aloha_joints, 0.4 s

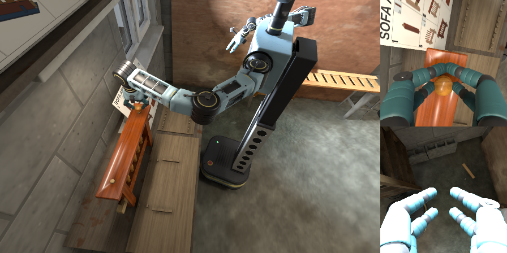R joints 84 139 -109 142 -109 46 -83, 271 -439 1021, 45 0 -90, 0 -100 0, 19, tips 18 -18 131, 19 18 131, -19 17 131, -19 -17 131. L joints 87 69 -80 77 -80 88 -147, 523 416 1122, 11 -24 -97, -91 -42 0, 0, tips 18 9 126, 19 -3 124, -19 -21 130, -19 21 130. Torso joints 819. Base. Camera 111 890 1742, 18 -58 -80, -93 -37 5
[1.515, 1.201, -1.404, 1.345, -1.397, 1.536, -2.558, 0.00, 0.018, 0.009, 0.126, 0.019, -0.003, 0.124, -0.019, -0.021, 0.130, -0.019, 0.021, 0.130, 1.462, 2.420, -1.901, 2.480, -1.899, 0.801, -1.450, 0.17, 0.018, -0.018, 0.131, 0.019, 0.018, 0.131, -0.019, 0.017, 0.131, -0.019, -0.017, 0.131, 0.819, 0.000, 0.000, 0.000]

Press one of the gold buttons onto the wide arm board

[1.494, 1.198, -1.409, 1.339, -1.399, 1.512, -2.566, 0.00, 0.018, 0.003, 0.123, 0.019, 0.006, 0.119, -0.019, 0.009, 0.116, -0.019, -0.009, 0.116, 1.462, 2.420, -1.901, 2.479, -1.899, 0.801, -1.451, 0.17, 0.018, -0.018, 0.132, 0.019, 0.018, 0.131, -0.019, 0.017, 0.131, -0.019, -0.018, 0.131, 0.819, 0.000, 0.000, 0.000]
